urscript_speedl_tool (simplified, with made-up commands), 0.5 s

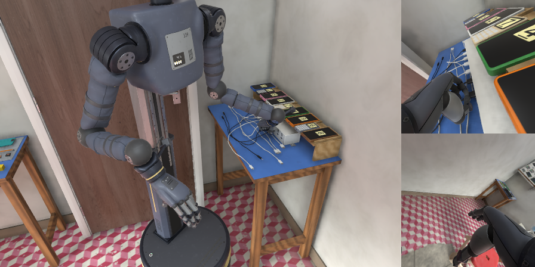R -92 621 547, 0 100 0, 88 0 -48, 96, tips 15 -12 123, 21 106 124, 4 106 125, -13 107 122, -28 104 102. L 331 815 1234, 17 98 13, 41 6 -91, 0, tips 17 -44 105, 19 -52 107, 7 -45 63, -10 -43 56, -22 -42 51. Base. Camera 830, -3 54 84, 100 5 0

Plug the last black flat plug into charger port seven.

right: speedl(in_tool([0.000, 0.000, 0.000, 0.00, 0.00, 0.00]), a=5)
right: rq_move(0)
right: set_thumb([0.000, 0.000, 0.000])
right: set_index([0.000, 0.000, 0.000])
right: set_middle([0.000, 0.000, 0.000])
right: set_ring([0.000, 0.000, 0.000])
right: set_little([0.000, 0.000, 0.000])
left: speedl(in_tool([0.001, 0.000, 0.000, 0.00, 0.00, 0.00]), a=5)
left: rq_move(255)
left: set_thumb([0.000, 0.000, 0.000])
left: set_index([0.000, 0.000, 0.000])
left: set_middle([0.000, 0.000, 0.000])
left: set_ring([0.000, 0.000, 0.000])
left: set_little([0.000, 0.000, 0.000])
set_base([0.000, 0.000, 0.000])
